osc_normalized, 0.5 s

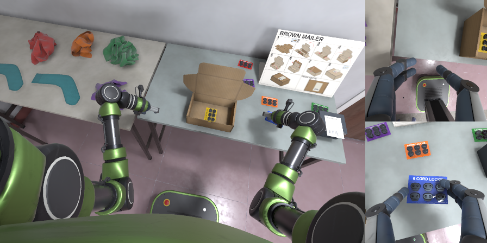R 594 -372 869, 52 -18 -84, -21 -98 8, 70, tips 0 -44 145, 12 35 146, -12 50 146. L 502 239 914, 34 -14 -93, -5 -99 14, 39, tips 0 29 145, 12 -28 147, -12 -27 146. Base. Camera 96 10 1642, 46 8 -89, 17 -99 0

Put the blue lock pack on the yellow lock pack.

[-0.067, 0.695, 0.151, 0.001, -0.004, 0.136, 0.15, 0.000, 0.028, -0.002, 0.000, -0.009, 0.000, 0.000, -0.011, -0.005, 0.000, 0.000, 0.000, 0.000, 0.000, 0.000, 0.37, 0.000, 0.000, 0.000, 0.000, 0.000, 0.000, 0.000, 0.000, 0.000, 0.000, 0.000, 0.000]
